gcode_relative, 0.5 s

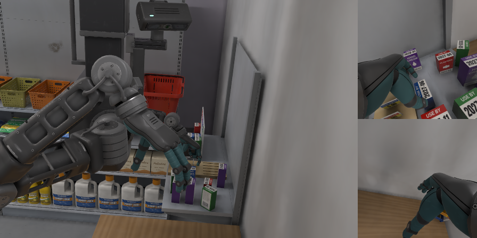R 174 -491 564, 1 0 -100, 87 -49 1, 96, tips 15 -12 123, 21 106 124, 4 106 125, -13 107 122. L 350 373 106, -3 -27 -96, -100 9 0, 39, tips 15 -10 125, 15 -84 125, 6 -43 74, -10 -40 66. Base. Camera 152 -1132 953, 8 92 -38, 100 -6 7

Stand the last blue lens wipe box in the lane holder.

T2 G91 G1 X1.1 Y-2.1 Z-29.3 A0.2 B-0.4 C0.7 S39.1
